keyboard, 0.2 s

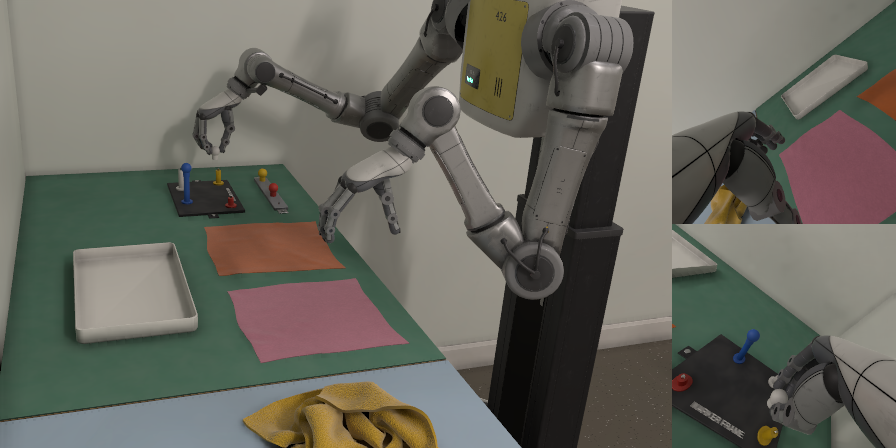R -277 559 1868, 1 100 0, -95 1 -32, 16, tips 16 34 134, 25 67 136, 6 66 135, -11 60 131. L 68 488 1200, 0 100 0, 95 0 31, 104, tips 9 10 133, 25 -112 135, 6 -113 135, -11 -113 131. Base. Camera 1477, 2 37 93, 100 -5 0

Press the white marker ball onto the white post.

R> a39 r4 s8 x15 index 0 -1 -1
